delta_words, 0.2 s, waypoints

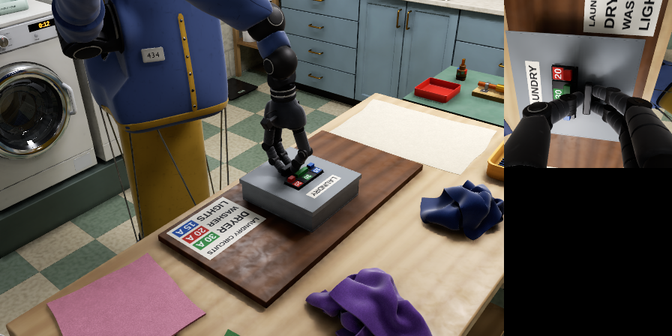R 58 702 1141, 6 100 -5, -75 7 66, 10, tips 0 -17 177, 15 16 178, -15 15 178. Base. Camera 808, -3 53 85, 100 5 0

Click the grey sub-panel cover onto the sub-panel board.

R left 2 up 4 away 2 tipaway 0 open 4t500498499i500503500m500504500 B500500500
